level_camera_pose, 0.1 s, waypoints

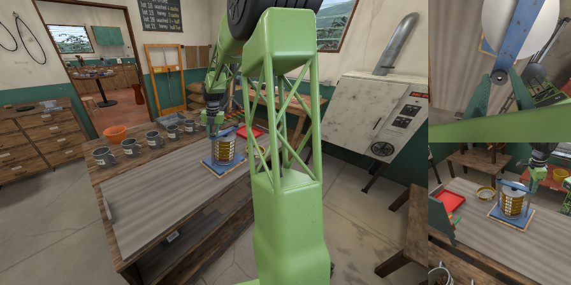R -8 427 724, 0 100 0, 97 0 -23, 37. Base. Head -10 33. Camera 681, 0 54 84, 100 0 0
R498607431500600500597500477037 B500500500 E500500

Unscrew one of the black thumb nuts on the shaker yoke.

R498607431500600500575500434037 E498500
